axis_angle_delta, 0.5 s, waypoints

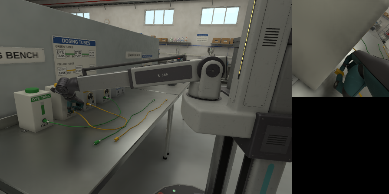R 786 -129 42, 17 1 -99, -21 -98 -4, 0, tips 18 36 105, 20 59 105, 7 32 69, -8 29 63, -17 31 56. Base. Camera 253 773 443, 9 -96 -27, -99 -11 6

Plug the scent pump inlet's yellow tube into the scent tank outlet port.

position: 1.0 -0.3 0.1; rotation: -0.24 -0.97 0.04 0.2; thumb: 0.0 1.1 -0.9; index: 0.1 -0.9 -0.4; middle: 0.0 0.0 0.0; ring: 0.0 0.0 -0.1; little: 0.1 0.0 0.1
base: 0.0 0.0 0.0
